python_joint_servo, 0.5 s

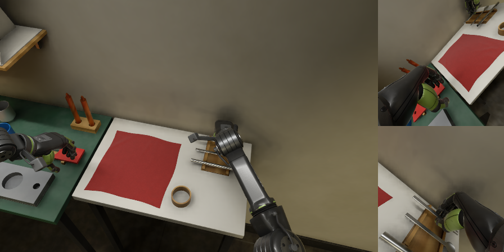R joints 82 17 -72 56 -130 57 -146, 729 -95 901, 19 3 -98, 97 15 19, 5, tips 15 36 124, 22 56 125, 4 56 125, -12 54 122, -28 53 110. L joints 92 78 -73 113 85 -73 22, 461 336 972, -1 0 -100, -97 24 1, 40, tips 15 -20 124, 21 -74 126, 4 -75 125, -12 -75 122, -28 -77 109. Torso joints 312. Base. Camera 127 -118 1666, 63 14 -76, 26 -97 3
right.servo_j([1.436, 0.289, -1.252, 0.976, -2.270, 0.995, -2.555])
right.gripper.move(0.005)
right.move_thumb(0.015, 0.036, 0.124)
right.move_index(0.022, 0.056, 0.125)
right.move_middle(0.004, 0.056, 0.125)
right.move_ring(-0.012, 0.054, 0.122)
right.move_little(-0.028, 0.053, 0.110)
left.servo_j([1.610, 1.354, -1.275, 1.968, 1.475, -1.279, 0.391])
left.gripper.move(0.040)
left.move_thumb(0.015, -0.020, 0.124)
left.move_index(0.021, -0.074, 0.126)
left.move_middle(0.004, -0.075, 0.125)
left.move_ring(-0.012, -0.075, 0.122)
left.move_little(-0.028, -0.077, 0.109)
torso.move(0.312)
base.move(0.000, 0.000, 0.000)

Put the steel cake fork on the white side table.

right.servo_j([1.459, 0.194, -1.273, 1.238, -2.377, 1.265, -2.249])
right.gripper.move(0.000)
right.move_thumb(0.016, 0.043, 0.122)
right.move_index(0.021, 0.051, 0.124)
right.move_middle(0.004, 0.054, 0.125)
right.move_ring(-0.012, 0.052, 0.122)
left.servo_j([1.609, 1.353, -1.276, 1.968, 1.474, -1.278, 0.391])
left.move_thumb(0.015, -0.019, 0.124)
left.move_index(0.021, -0.075, 0.125)
left.move_middle(0.004, -0.075, 0.124)
left.move_little(-0.027, -0.077, 0.109)
